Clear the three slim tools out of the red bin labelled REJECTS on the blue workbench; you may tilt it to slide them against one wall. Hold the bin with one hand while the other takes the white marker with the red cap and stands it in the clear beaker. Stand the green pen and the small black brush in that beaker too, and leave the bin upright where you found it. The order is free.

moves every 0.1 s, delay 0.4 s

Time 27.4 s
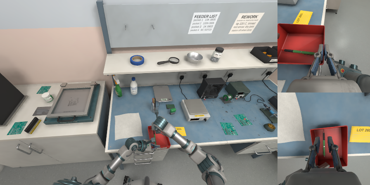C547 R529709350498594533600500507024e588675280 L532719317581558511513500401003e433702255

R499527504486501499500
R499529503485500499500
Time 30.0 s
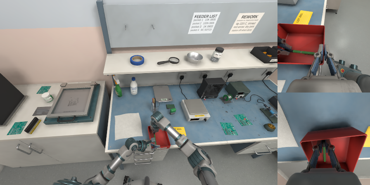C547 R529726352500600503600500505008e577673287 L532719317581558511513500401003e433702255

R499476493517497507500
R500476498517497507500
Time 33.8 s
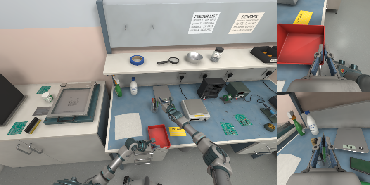C547 R542696407456517588590518541008e593663287 L532719317581558511513500401003e433702255

hold
hold
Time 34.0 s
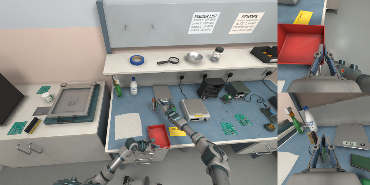C547 R543702406456517588589518541008e592664288 L532719317581558511513500401003e433702254

hold
R499498498500500500510 L499499499501500500518
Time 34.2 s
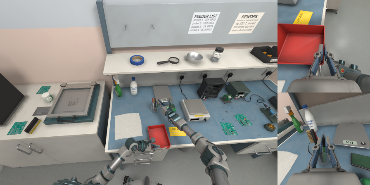C547 R543702407456517588590518541008e591664288 L532719317581558511513500401003e433702254

hold
hold
hold
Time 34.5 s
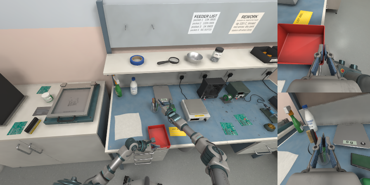C547 R543702407456517588590518541008e591664288 L532719317581558511513500401003e433702255

R501498492498500498500 L495490499
R506496481495500494500 L487476498
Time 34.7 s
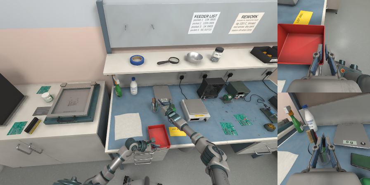C547 R543702407456517588590518541014e591664288 L532719317581558511513500401016e433702254

R509491471492498490540 L477467495500500500540e487498502
R508484464491496488540 L468466493500501500540e480497500
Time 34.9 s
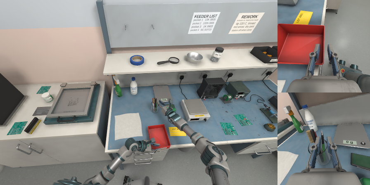C547 R543702407456517588590518541019e591664288 L532719317581558511513501401024e433702254

R504478461490495488540 L460469493500501500540
R502474460490496488540 L455473494500500499540
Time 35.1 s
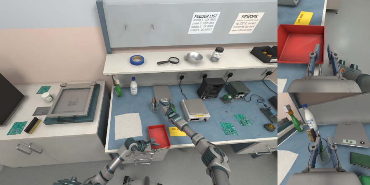C547 R543702404457520588590517540019e592664286 L531716317581558511513501401024e433702254

R500472463491499489539 L456477494499500499540
R500474468492502490500 L463482494499501500526
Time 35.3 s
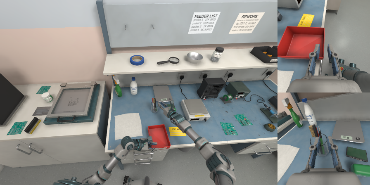C547 R546700398457530585590512541029e597668280 L525709316581558511514501401027e429702254

R500481477494502493500e511489498 L475487496
R500490490497501497500 L489494499500500500500
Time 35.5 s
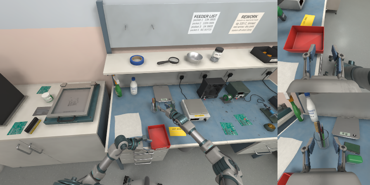C547 R547695390458540582590507543067e603668275 L516702315581558511513501401061e423701254

R500497498
hold
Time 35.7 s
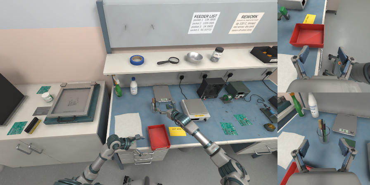C547 R547689382462548579590502543095e609667272 L507698314581557511513500401094e415699253

hold
hold
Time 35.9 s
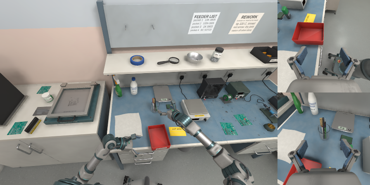C547 R548686378465552578591500541096e612665271 L503696313581557511513500401096e411697253

hold
hold
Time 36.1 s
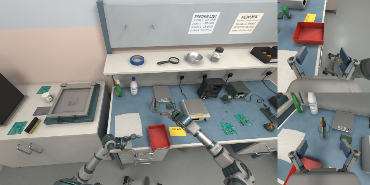C547 R548686378465553578591500541096e612664271 L502696313581557511513500401096e410697252

hold
hold
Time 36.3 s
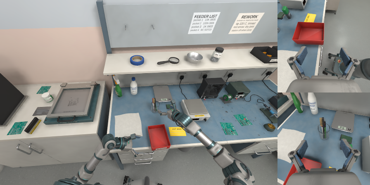C547 R548686378465553577591500541096e612664271 L502696313581557511513500401096e410697252

hold
hold
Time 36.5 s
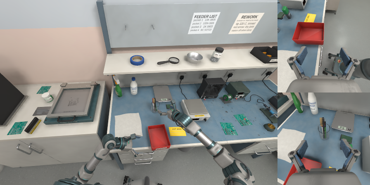C547 R548686378465553577591500541096e612664271 L503696313581557511513500401096e410697252

hold
hold
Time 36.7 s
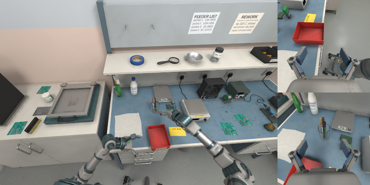C547 R548686378465553577591500541096e612664271 L502696313581557511513500401096e410697252

hold
hold
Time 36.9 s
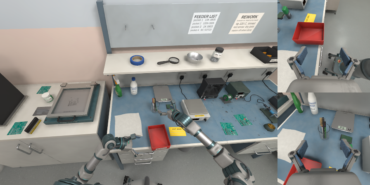C547 R548686378465553577591500541096e612664271 L502696313581557511513500401096e410697252

hold
hold
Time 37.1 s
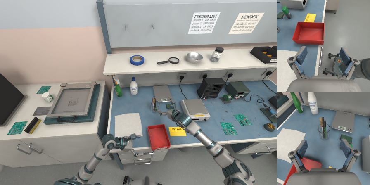C547 R548686378465553577591500541096e612664271 L502696313581557511513500401096e410697252

done
